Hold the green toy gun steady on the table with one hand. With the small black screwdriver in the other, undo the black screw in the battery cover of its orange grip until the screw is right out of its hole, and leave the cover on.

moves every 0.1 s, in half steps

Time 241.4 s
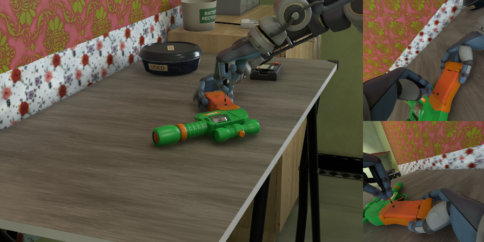C519 R515605586509545411400500490042t513510605i520565605m504565606r491536547e606555603 L521590569485599504598515488000t512463604i520455606m505458604r492464547e628519550

L502498496500550500500e435422402
L502498496500550500500
L502496498500550500500t501493497i498506497e428456395
L502496500500550500500m500503498r500499499
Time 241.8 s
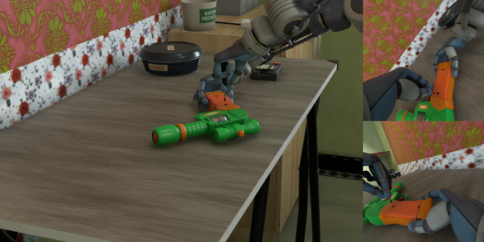C519 R515605586509545411400500490042t513510605i520565605m504565606r491536547e606555603 L521590569488599509587515453000t512462604i520457605m505459605r492465548e613505528

L502498500500552500500
L502498498500558500500t502493497
L500498500500574500500t502493498
L498500498500586500500
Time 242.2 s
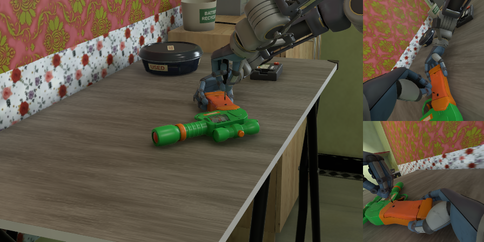C519 R515605586509545411400500490042t513510605i520565605m504565606r491536547e606555603 L520590569493599514554515417000t512462604i520457605m505459604r492464547e602505514

L500500496500584500500t502492497
L500502494500574500500
L500502496500558498500t501494498i499504499m500502499
L500500498500542498500t501495498
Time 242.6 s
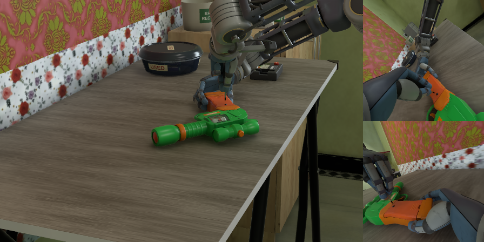C519 R515605586509545411400500490042t513510605i520565605m504565606r491536547e606555603 L520590568501599515507515401000t512462604i520456605m505458605r492464547e590517509

L502498500502526500500r500501501
L502498500502512500500
L502498498500504500500
hold
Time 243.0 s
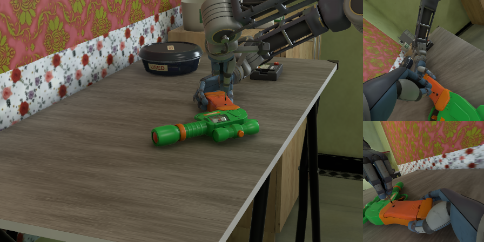C519 R515605586509545411400500490042t513510605i520565605m504565606r491536547e606555603 L520590568502599515498515401000t512462604i520456606m505458605r492465548e588522509

hold
L500502498500500496500
L498506496499500492500
L498506496
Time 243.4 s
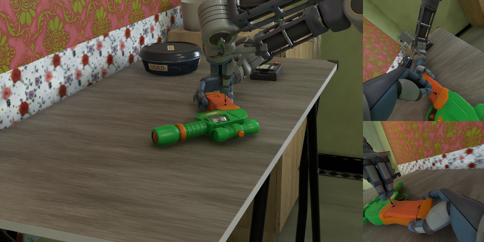C519 R515605586509545411400500490042t513510605i520565605m504565606r491536547e606555603 L520591568505599515498515401000t512462604i520456606m505458605r492465548e586524509

Rt500516498m501492498 L500502500
L502504500
L502506500
hold
L502502498t502494498i499506498m500503498
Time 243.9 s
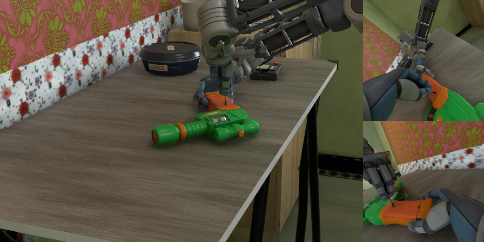C519 R515605586509545411400500490042t512510605i520565605m505565606r491536547e606555603 L520592568506599515498515401000t512462604i520456606m505458604r492465548e586525509

Lt502493498
Lt502492497m500504498r500499499
Li498506497
L504508498i498507497
L504514498
L504522498498500498500
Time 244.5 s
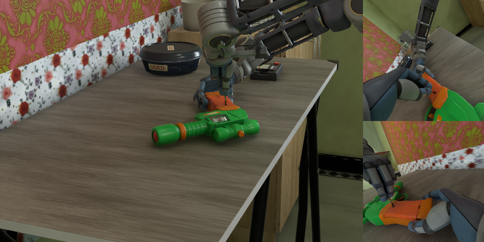C519 R515605586509545411400500490042t512510605i520565605m505565606r491536547e606555603 L520592568506599516498516401000t513462604i521457605m505459604r492464547e586525509

L506530498496498498500
L508534497496480498500t501492497i498504499m500503499
L510536497496458498500
L510536497496450496500
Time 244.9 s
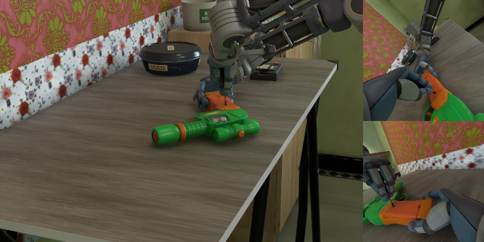C519 R515605586509545411400500490042t512510605i520565605m505565606r491536547e606555603 L520592568502599516519515403000t512462604i520457606m505459605r492464547e589519509

L510536497496448496500
L510536499496448498500e529470518
L510536499496448498500e528476522
L510536499496448496500e526484522
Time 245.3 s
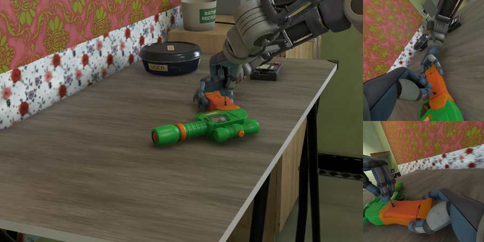C519 R515605586509545411400500490042t512510605i520565605m505565606r491536547e606555603 L520592569496599516554515417000t512463604i520457606m505459604r492464547e597509511

L510538497496450496500e522490521
L510538495496468496500e509500515
Le495510508
hold
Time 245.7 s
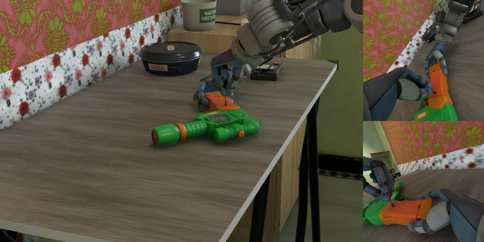C519 R515605586509545411400500490042t512510605i520565605m505565606r491536547e606555603 L521592569494599514568515429000t512462604i520457606m505459605r492464547e601506514

hold
L508538497498478496500
L508538499498456496500
L508538499496448496500
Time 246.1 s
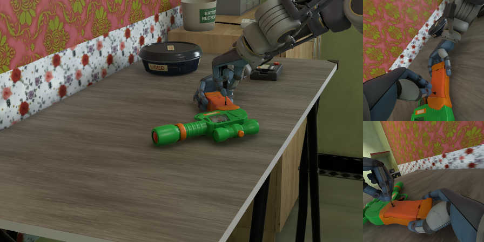C519 R515605586509545411400500490042t512510605i520565605m505565606r491536547e606555603 L521592569491599514582515444000t512462604i520457606m505459604r492464547e604504516

L508540499496446496500
L506540500496450496500
L506540500496452496500
L506540500496452496500e569586625
